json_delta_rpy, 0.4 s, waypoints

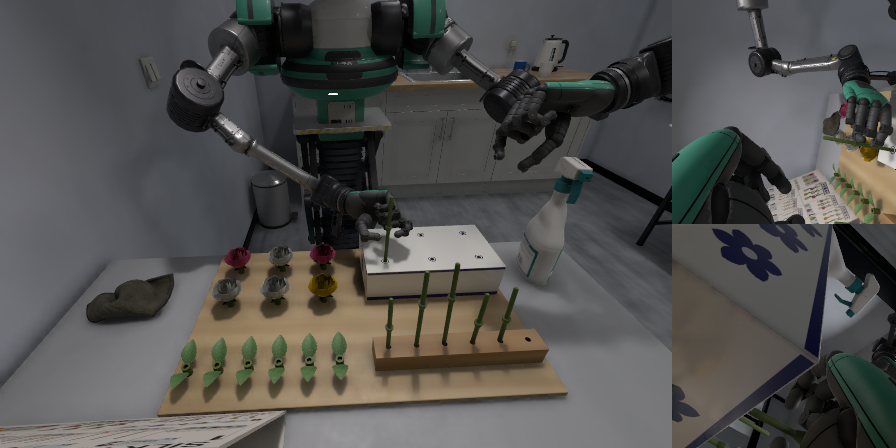R 491 38 926, 100 1 0, -1 100 6, 15, tips 17 26 106, 18 67 107, 7 44 74, -10 41 64, -22 40 57. L 539 206 1094, 39 -58 -72, 57 76 -31, 10, tips 15 -29 124, 15 -65 125, 6 -43 74, -10 -41 66, -21 -39 59. Base. Camera 961 -97 1272, -84 6 -54, 9 100 -3

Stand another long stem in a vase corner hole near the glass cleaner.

{"right": {"position": {"x": -33.4, "y": -7.3, "z": 25.6}, "rotation": {"roll": 1.3, "pitch": 5.3, "yaw": -6.6}, "grip": 0.16, "thumb": {"thumb_x": 0.0, "thumb_y": -0.6, "thumb_z": 0.3}, "index": {"index_x": 0.2, "index_y": 0.2, "index_z": -0.3}, "middle": {"middle_x": 0.0, "middle_y": 0.0, "middle_z": 0.2}, "ring": {"ring_x": 0.0, "ring_y": -0.1, "ring_z": 0.9}, "little": {"little_x": 0.0, "little_y": 0.0, "little_z": 1.7}}, "left": {"position": {"x": 10.1, "y": -11.8, "z": -0.5}, "rotation": {"roll": 2.3, "pitch": 6.8, "yaw": 13.4}, "grip": 0.12, "thumb": {"thumb_x": 0.0, "thumb_y": -0.1, "thumb_z": 0.0}, "index": {"index_x": -0.1, "index_y": 0.7, "index_z": 0.1}, "middle": {"middle_x": -0.1, "middle_y": 0.1, "middle_z": -0.7}, "ring": {"ring_x": -0.1, "ring_y": -0.2, "ring_z": -0.7}, "little": {"little_x": 0.2, "little_y": 0.0, "little_z": 0.1}}, "base": {"forward": 0.1, "left": 0.0, "turn_left": 0.0}}
